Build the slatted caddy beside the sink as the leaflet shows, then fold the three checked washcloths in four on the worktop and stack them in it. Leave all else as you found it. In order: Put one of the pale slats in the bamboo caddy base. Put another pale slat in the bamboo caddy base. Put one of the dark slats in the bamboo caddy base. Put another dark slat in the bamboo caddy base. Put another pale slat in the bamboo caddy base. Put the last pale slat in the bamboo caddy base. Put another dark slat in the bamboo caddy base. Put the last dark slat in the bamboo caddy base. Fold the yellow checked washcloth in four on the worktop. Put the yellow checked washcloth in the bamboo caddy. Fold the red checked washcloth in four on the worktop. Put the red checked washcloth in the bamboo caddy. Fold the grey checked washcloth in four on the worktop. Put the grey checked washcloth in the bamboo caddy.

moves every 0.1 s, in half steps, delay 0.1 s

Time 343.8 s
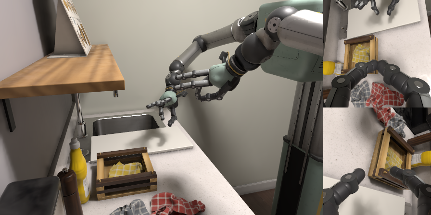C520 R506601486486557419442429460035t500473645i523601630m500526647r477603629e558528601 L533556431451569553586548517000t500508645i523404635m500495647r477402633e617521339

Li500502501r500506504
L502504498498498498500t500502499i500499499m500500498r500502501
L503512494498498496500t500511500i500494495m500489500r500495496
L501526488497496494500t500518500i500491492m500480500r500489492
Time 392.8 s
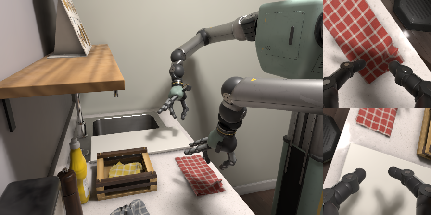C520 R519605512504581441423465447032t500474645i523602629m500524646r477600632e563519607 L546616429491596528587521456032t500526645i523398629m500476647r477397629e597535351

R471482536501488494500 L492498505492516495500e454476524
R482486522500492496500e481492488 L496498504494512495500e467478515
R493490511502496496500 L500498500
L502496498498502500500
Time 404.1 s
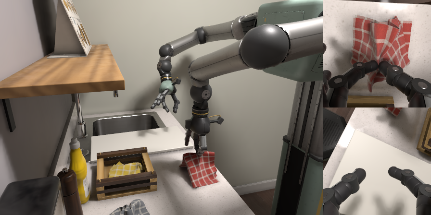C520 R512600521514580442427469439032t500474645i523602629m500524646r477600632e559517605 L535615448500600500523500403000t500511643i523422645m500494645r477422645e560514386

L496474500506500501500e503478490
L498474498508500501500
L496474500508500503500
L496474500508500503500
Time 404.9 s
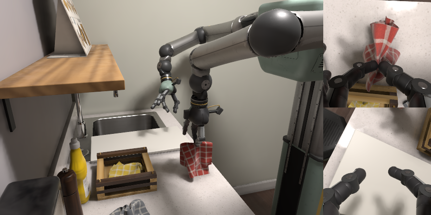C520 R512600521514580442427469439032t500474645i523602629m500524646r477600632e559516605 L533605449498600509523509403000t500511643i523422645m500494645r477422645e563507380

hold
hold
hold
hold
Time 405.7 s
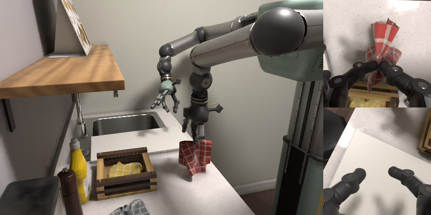C520 R512600521514580442427469439032t500474645i523602629m500524646r477600632e559516605 L532603449497599510523510403000t500511643i523422645m500494645r477422645e564506379

hold
hold
hold
hold
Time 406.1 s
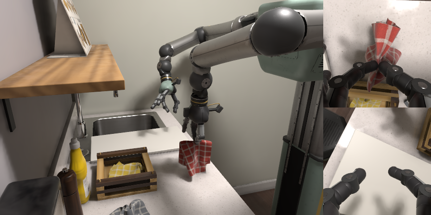C520 R512600521514580442427469439032t500474645i523602629m500524646r477600632e559516605 L532603449497599510523510403000t500511643i523422645m500494645r477422645e564506379

L505500494
L505504488504500500500
L508508483508500501500
L510512477510500503500
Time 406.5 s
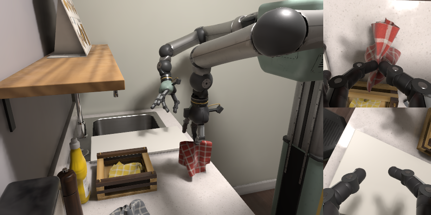C520 R512601521514580442427469439032t500474645i523602629m500524646r477600632e559516605 L532604448497599511523511403000t500511643i523422645m500494645r477422645e564507378

L508514473510500503500
L508514473510500503500
L511512471510500503500
L511510471510500503500
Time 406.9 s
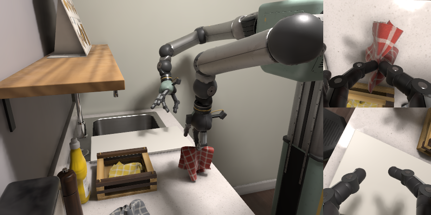C520 R512600521514580442427469439032t500474645i523602629m500524646r477600632e559516605 L534607442495598519523519405000t500511643i523422645m500494645r477422645e572511367

L511508471508500501500
L511508469508500501500
L509506469508500503500e527502472
L511508469508500503500
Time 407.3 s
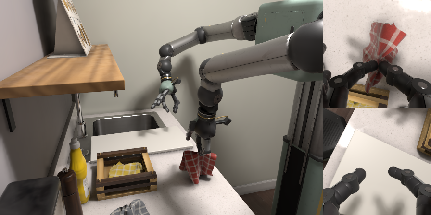C520 R512600521514580442427469439032t500474645i523602629m500524646r477600632e559516605 L535609437495597524523525406000t500511643i523422645m500494645r477422645e577512361

L509506471508500503500
L511508471506500501500
L511510471506500501500
L511514471506500501500
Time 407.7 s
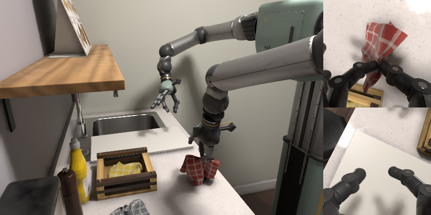C520 R512600521514580442427469439032t500474645i523602629m500524646r477600632e559516605 L537611430493595529522530407000t500511643i523422645m500494645r477422645e585513354

L508516473504500500500
L508516475504500502500
L508516475504500502500
L510516473504500500500
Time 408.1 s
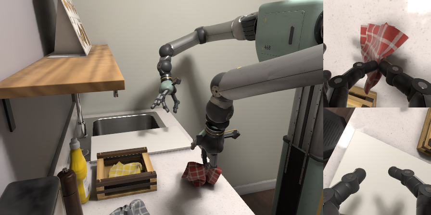C520 R512600521514580442427469439032t500474645i523602629m500524646r477600632e559516605 L538615425493594532522533408000t500511643i523422645m500494645r477422645e589515351

L508516475504500500500
L508516475504500502500
L508518475504500502500
L508518477504500500500
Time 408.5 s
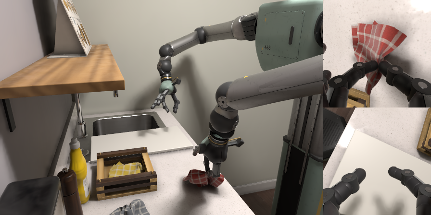C520 R512600521514580442427469439032t500474645i523602629m500524646r477600632e559516605 L539618419492594534521535409000t500511643i523422645m500494645r477422645e594517348

L508518477
L508516481
L508518481
L508518481e506502497
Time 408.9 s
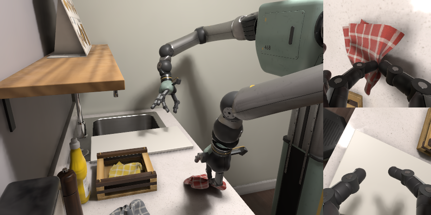C520 R512600521514580442427469439032t500474645i523602629m500524646r477600632e559516605 L541622415492593536521537410000t500511643i523422645m500494645r477422645e597518347

L508516481e502498498
L506516482
L506518482
L506518480
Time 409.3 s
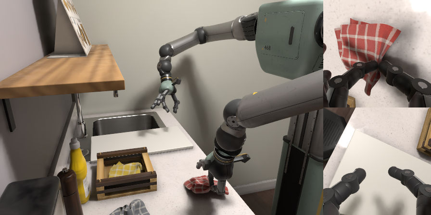C520 R512600521514580442427469439032t500474645i523602629m500524646r477600632e559517605 L542627410492593536521537410000t500511643i523422645m500494645r477422645e599519346

L506514480
L508512481
L508512481498500500500
L508510481
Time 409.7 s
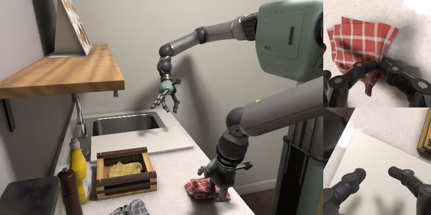C520 R512600521514580442427469439032t500474645i523602629m500524646r477600632e559517605 L543630406492593536521537410000t500511643i523422645m500494645r477422645e600520345

L508508483496500500500
L508506483
L505504486
L503502490498500500500
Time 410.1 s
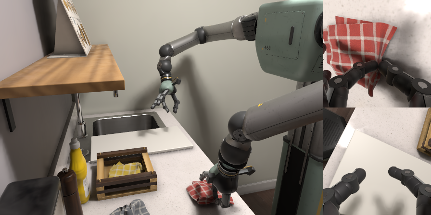C520 R512600521514580442427469439032t500474645i523602629m500524646r477600632e559517605 L544632403492594534522535409000t500511643i523422645m500494645r477422645e601520345

L502500496
hold
hold
hold
L502496502504500502500
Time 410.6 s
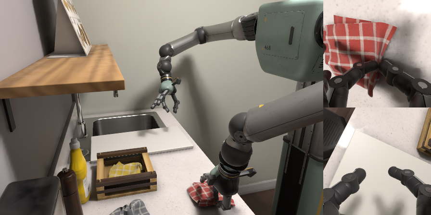C520 R512600521514580442427469439032t500474645i523602629m500524646r477600632e559517605 L544633401492594533522534408000t500511643i523422645m500494645r477422645e601520345

L502492502508500503500
L502488504512500503500
L499486508516498503500
L499482510522498504500
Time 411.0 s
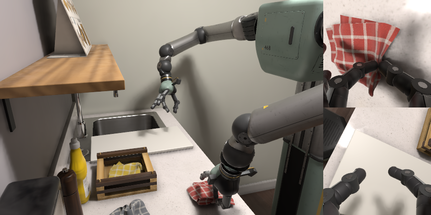C520 R512600521514580442427469439032t500474645i523602629m500524646r477600632e559517605 L544631402491592539521540411000t500511643i523422645m500494645r477422645e603520344

L499478510526500506500
L499476512526500506500
L499478516524500506500
L497476516524498504500
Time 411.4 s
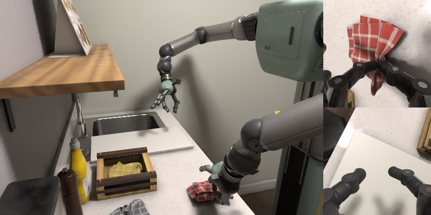C520 R512600520514580442427469439032t500474645i523602629m500524646r477600632e559517605 L543627405487583554520556419000t500511643i523422645m500494645r477422645e609521342

L496474518524498504500
L494474520522498504500
L494474520520496504500
L496474520520496502500
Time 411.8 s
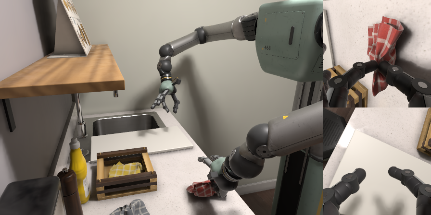C520 R512600521514580442427469439032t500474645i523602629m500524646r477600632e559517605 L541621409484573567519569430000t500511643i523422645m500494645r477422645e612522341

L496472520520496504500
L494472520520496504500
L494472520520496504500
L494472520518494502500e508502499
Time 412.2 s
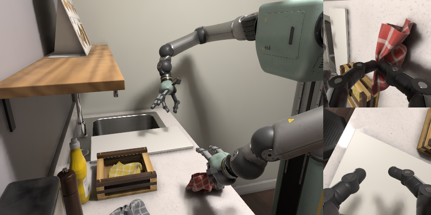C520 R512600520514580442427469439032t500474645i523602629m500524646r477600632e559517605 L540615414480562576519579441000t500511643i523422645m500494645r477422645e615524340

L494470520516490501500e510500497
L492468517512486501500
L492466517510486501500
L490466517508484503500
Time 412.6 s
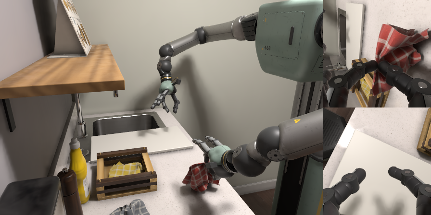C520 R512600520514580442427469439032t500474645i523602629m500524646r477600632e559517605 L537609418473554580523584451000t500511643i523422645m500494645r477422645e618524339

L490466517508482503500
L490466517508482501500
L488468517508482501500
L484470517508480501500
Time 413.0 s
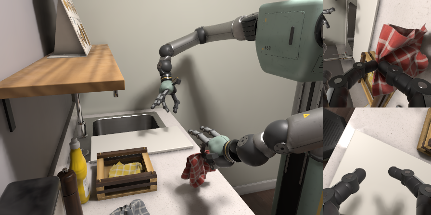C520 R512600521514580442427469439032t500474645i523602629m500524646r477600632e559517605 L535601421463549579528587459000t500511643i523422645m500494645r477422645e622524338

L483474515506478499500
L477476512504476498500
L475480512502474498500
L471480513502474498500
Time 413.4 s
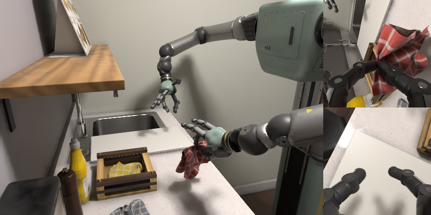C520 R512600520514580442427469439032t500474645i523602629m500524646r477600632e559517605 L529596424450546573535588468000t500511643i523422645m500494645r477422645e624525338

L471480513502474498500
L471482511502472498500
L471482511502472496500
L469482513502472496500e475506508
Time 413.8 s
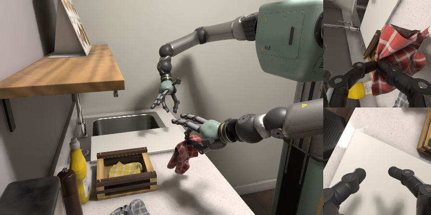C520 R512600521514580442427469439032t500474645i523602629m500524646r477600632e559517605 L522592426437546563543588478000t500511643i523422645m500494645r477422645e623526339

L469482513500472498500
L473484510500474498500
L479488510500480498500
L485490507500486500500
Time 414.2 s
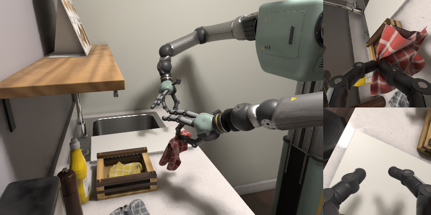C520 R512601521514580442427469439032t500474645i523602629m500524646r477600632e559516605 L515589429428548550548587487000t500511643i523422645m500494645r477422645e618528340

L492492503500490500500
L498494500
hold
L502498500
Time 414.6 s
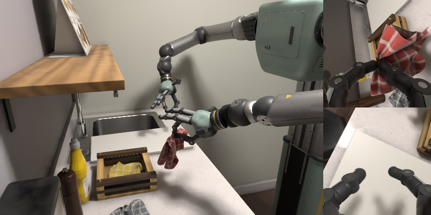C520 R512600521514580442427469439032t500474645i523602629m500524646r477600632e559516605 L513588429425548545549586490000t500511643i523422645m500494645r477422645e616529341

hold
hold
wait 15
L510500501500498498500
L516500503499496494500
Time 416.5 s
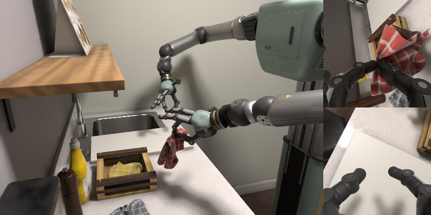C520 R512600521514580442427469439032t500474645i523602629m500524646r477600632e559516605 L513588429425548546549586490000t500511643i523422645m500494645r477422645e616529341

L527500508499496490500
L537500513497494484500
L547504516496492480500
L553504519496492476500
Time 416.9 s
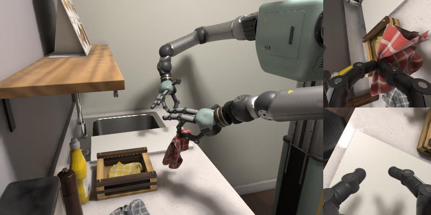C520 R512600521514580442427469439032t500474645i523602629m500524646r477600632e559516605 L518588431427554543556582491000t500511643i523422645m500494645r477422645e616528341

L555504519496492476500e474482504
L553504519494492475500
L553506519494492475500
L555504517494490475500
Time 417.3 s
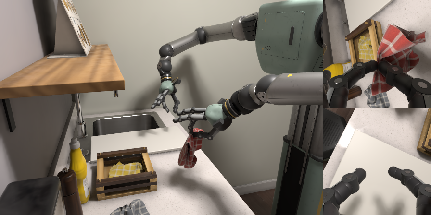C520 R512601521514580442427469439032t500474645i523602629m500524646r477600632e559517605 L529590435436567537570571493000t500511643i523422645m500494645r477422645e612525341

L553504517496490476500m500535475
L551506517496492478500
L549508516498492478500
L547508514500492480500
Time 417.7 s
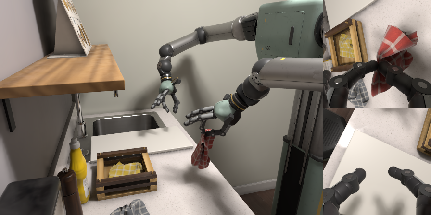C520 R512600521514580442427469439032t500474645i523602629m500524646r477600632e559517605 L542592440447579530583556497000t500511643i523422645m500494645r477422645e600523346

L545510514500492480500
L545512514502492482500e464488521
L545510514502492482500e468494517
L545510514502492482500e470498519
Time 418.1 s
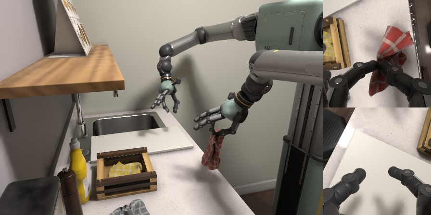C520 R512600521514580442427469439032t500474645i523602629m500524646r477600632e559517605 L550594443456585529589546502000t500511643i523422645m500494645r477422645e595522349

L545512514502492482500e470500521
L545512514501492484500e472500522
L543512514501492484500
L539512513501494484500
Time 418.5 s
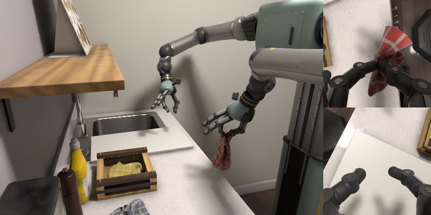C520 R512601521514580442427469439032t500474645i523602629m500524646r477600632e559517605 L559597446465590528594534508000t500511643i523422645m500494645r477422645e589522353

L533518511501496486500
L526522506501496488500e501528506
L516528503501496490500
L510530501501498492500
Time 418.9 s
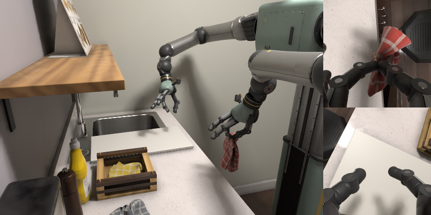C520 R512600521514580442427469439032t500474645i523602629m500524646r477600632e559517605 L566601449474593527596524512000t500511643i523422645m500495645r477422645e586525356

L506532501501500494500
L504532500503498494500
L504528498502498496500
L506524499500500496500
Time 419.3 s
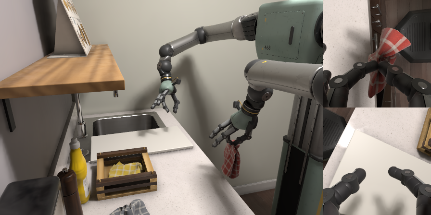C520 R512601521514580442427469439032t500474645i523602629m500524646r477600632e559517605 L567608449479594528597518514000t500511643i523422645m500495645r477422645e588530356

L504518498500500496500
L504510500
L502504498
hold
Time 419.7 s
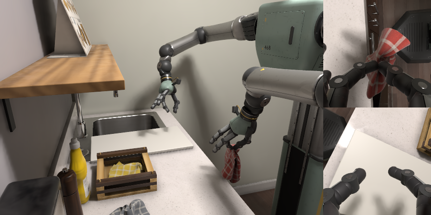C520 R512600521514580442427469439032t500474645i523602629m500524646r477600632e559517605 L568612449481594528598515514000t500511643i523422645m500495645r477422645e589533356

hold
hold
hold
hold
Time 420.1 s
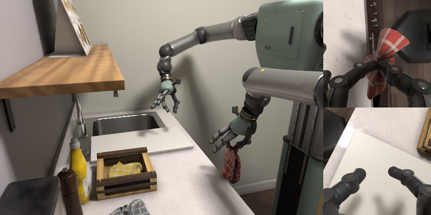C520 R512600521514580442427469439032t500474645i523602629m500524646r477600632e559517605 L568612449481594528598515514000t500511643i523422645m500495645r477422645e590533356

hold
hold
hold
hold
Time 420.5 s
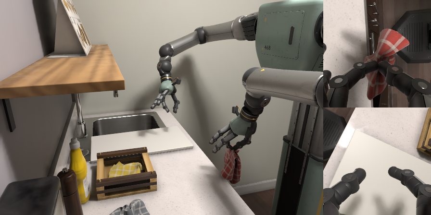C520 R512600521514580442427469439032t500474645i523602629m500524646r477600632e559517605 L568612449481594528598515514000t500511643i523422645m500495645r477422645e590533356

hold
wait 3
L506502499
L510506499502500498500
L514510499503502494500
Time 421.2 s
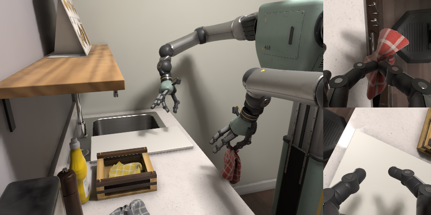C520 R512601521514580442427469439032t500474645i523602629m500524646r477600632e559517605 L568613449482594529598515514000t500511643i523422645m500495645r477422645e590533356

L516514497503502494500
L514518497505502494500
L510524499
L504528500502500496500
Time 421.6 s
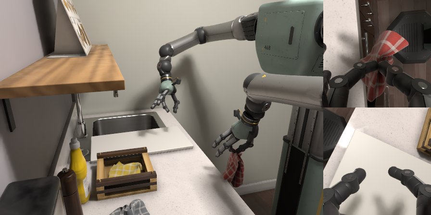C520 R512600521514580442427469439032t500474645i523602629m500524646r477600632e559517605 L570616449486594531599511513000t500511643i523422645m500495645r477422645e593535355

L500528500
L496526500
L496526500
L490520499
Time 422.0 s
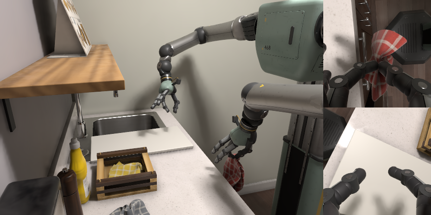C520 R512600521514580442427469439032t500474645i523602629m500524646r477600632e559517605 L570623449487594531599509513000t500511643i523422645m500495645r477422645e594538355

L484512499498498500500
L478508498
L476508500500496502500e485496509
L476508498500496502500e487496507
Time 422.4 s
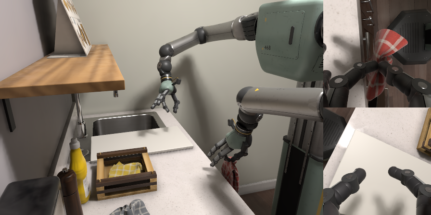C520 R512600521514580442427469439032t500474645i523602629m500524646r477600632e559517605 L566626449487594530599509514000t500511643i523422645m500495645r477422645e593540357

L478506498498496502500
L478506498
L478506498500496502500
L476506498500496502500
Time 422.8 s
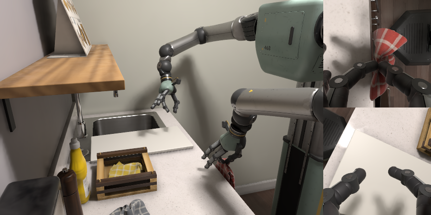C520 R512600521514580442427469439032t500474645i523602629m500524646r477600632e559517605 L560628449485595529598510518000t500511643i523422645m500495645r477422645e590540358

L476504500
L476500502498498502500
L476500502498496502500
L476500502
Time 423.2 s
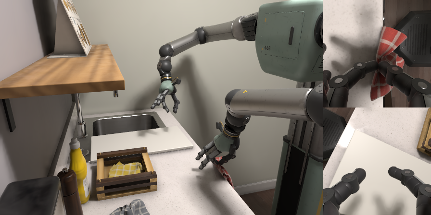C520 R512600521514580442427469439032t500474645i523602629m500524646r477600632e559517605 L554629449484595527597511520000t500511643i523422645m500495645r477422645e588540361

L478498502500498500500
L476498502500496500500
L476500500
L476500500500498502500
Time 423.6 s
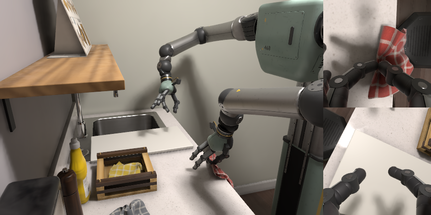C520 R512600521514580442427469439032t500474645i523602629m500524646r477600632e559517605 L549629450483595527597511522000t500511643i523422645m500495645r477422645e586540362

L476498502500498502500
L476498502500496500500
L476500502498496500500
L476500502e483494515
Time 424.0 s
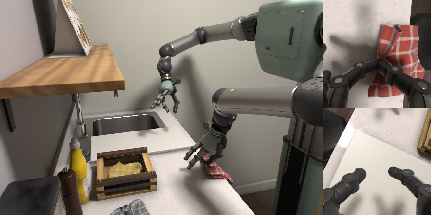C520 R512600521514580442427469439032t500474645i523602629m500524646r477600632e559517605 L543629450483595526597511524000t500511643i523422645m500495645r477422645e584540365

L476498502500498502500e485492513
L476498502500496502500
L476500502
L476500500500498502500
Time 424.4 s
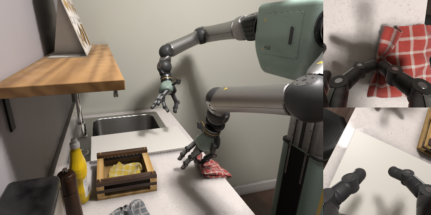C520 R512600521514580442427469439032t500474645i523602629m500524646r477600632e559517605 L536629451482595525596512525000t500511643i523422645m500495645r477422645e580539368

L474498498500496502500
L474498500
L472498500500498502500
L472500498500496502500
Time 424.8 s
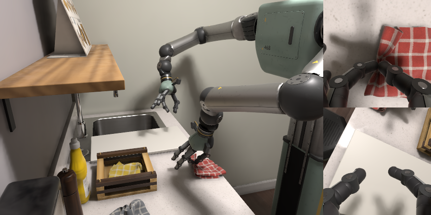C520 R512600521514580442427469439032t500474645i523602629m500524646r477600632e559517605 L531629451481595525595512527000t500511643i523422645m500495645r477422645e579539370

L472500498
L472498498500498502500
L472498498500496502500
L472498498e485492515
